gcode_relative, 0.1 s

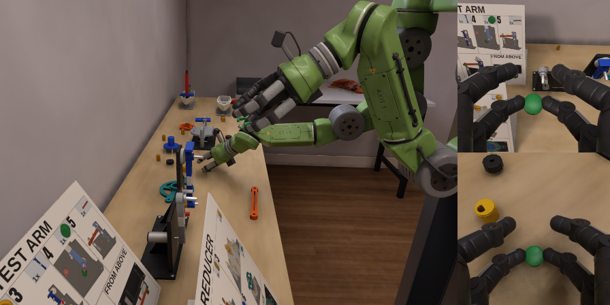R 650 -355 829, 59 -49 -64, -64 -77 0, 32, tips 18 -24 147, 18 24 146, -18 16 145, -18 -16 145. L 538 216 1194, 79 1 -62, 1 -100 0, 33, tips 18 25 147, 18 -24 147, -18 -16 145, -18 16 145. Base. Camera 565 817 1375, 0 -92 -39, -100 -2 3

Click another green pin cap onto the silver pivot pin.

T1 G91 G1 X0.0 Y0.0 Z0.0 A0.0 B0.0 C0.0 S32.9
T2 G91 G1 X0.0 Y0.0 Z0.0 A0.0 B0.0 C0.0 S32.8
